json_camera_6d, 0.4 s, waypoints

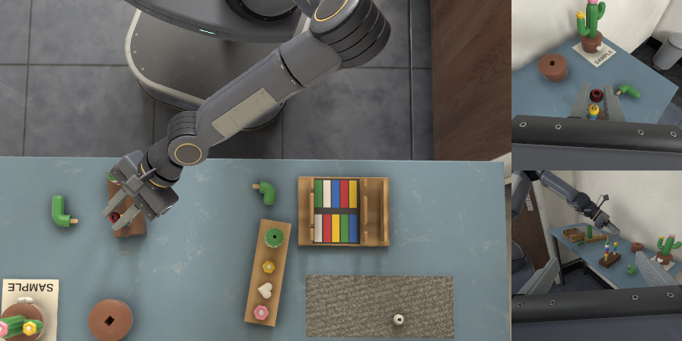R -516 -290 1207, 77 64 2, -63 75 -21, 110. L -248 82 1265, -63 60 50, -64 -76 10, 18. Base. Camera 1434, 0 -13 -99
{"right": {"position": [-0.516, -0.290, 1.207], "rotation": [0.153, -0.145, -0.977, -0.625, 0.752, -0.210], "gripper": 0.110}, "left": {"position": [-0.248, 0.082, 1.265], "rotation": [-0.437, 0.256, -0.862, -0.642, -0.761, 0.099], "gripper": 0.018}, "base": [0.000, 0.000, 0.000]}

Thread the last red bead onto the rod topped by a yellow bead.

{"right": {"position": [-0.516, -0.290, 1.207], "rotation": [0.154, -0.146, -0.977, -0.625, 0.751, -0.211], "gripper": 0.110}, "left": {"position": [-0.249, 0.088, 1.310], "rotation": [-0.439, 0.256, -0.861, -0.641, -0.761, 0.100], "gripper": 0.031}, "base": [0.000, 0.000, 0.000]}
